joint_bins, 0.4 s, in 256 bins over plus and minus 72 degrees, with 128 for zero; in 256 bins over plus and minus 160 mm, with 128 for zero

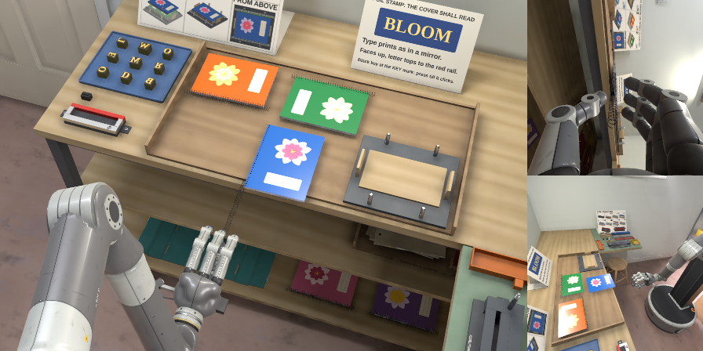R joints -20 87 -16 114 67 -133 77, 642 -2 24, 100 2 0, 0 -12 99, 28, tips 0 -27 176, 30 24 178, 0 25 178, -30 24 178. Torso joints 825. Base. Camera -32 -344 1303, 56 19 -81, 32 -95 -1

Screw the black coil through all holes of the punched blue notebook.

111 134 115 127 134 141 54 48 128 128 128 128 128 128 128 128 128 128 128 128 128 128 128 128
